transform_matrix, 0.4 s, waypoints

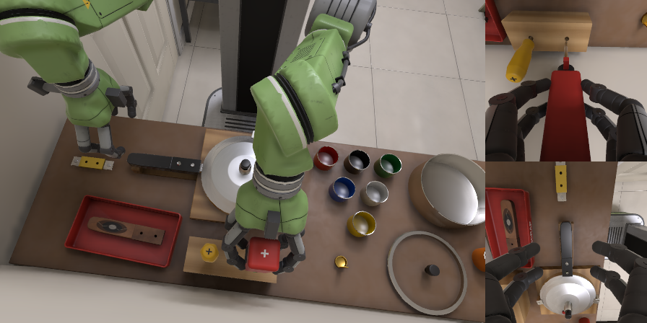R 478 -250 191, 0 0 -100, -100 0 0, 64, tips 18 -39 141, 18 40 141, -18 40 141, -18 -40 141. L 676 44 231, 50 0 -87, 0 100 1, 35, tips 18 25 146, 18 -26 146, -18 -26 146, -18 25 146. Base. Camera 716 1 695, -38 0 -93, -12 99 4
right matrix: 0.002 -1.000 0.000 0.478 -1.000 -0.002 0.004 -0.250 -0.004 0.000 -1.000 0.191; gripper: 0.064; thumb: 0.018 -0.039 0.141; index: 0.018 0.040 0.141; middle: -0.018 0.040 0.141; ring: -0.018 -0.040 0.141
left matrix: -0.868 0.004 0.497 0.676 0.006 1.000 0.003 0.044 -0.497 0.005 -0.868 0.231; gripper: 0.035; thumb: 0.018 0.025 0.146; index: 0.018 -0.026 0.146; middle: -0.018 -0.026 0.146; ring: -0.018 0.025 0.146
base: 0.000 0.000 0.000

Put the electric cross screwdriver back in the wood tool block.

right matrix: 0.002 -1.000 0.001 0.478 -1.000 -0.002 0.003 -0.250 -0.003 -0.001 -1.000 0.191; gripper: 0.063; thumb: 0.018 -0.040 0.141; index: 0.018 0.039 0.141; middle: -0.018 0.039 0.141; ring: -0.018 -0.039 0.141
left matrix: -0.868 0.004 0.497 0.675 0.006 1.000 0.003 0.046 -0.497 0.006 -0.868 0.210; gripper: 0.021; thumb: 0.019 0.001 0.137; index: 0.019 0.012 0.128; middle: -0.017 0.011 0.128; ring: -0.017 -0.011 0.130
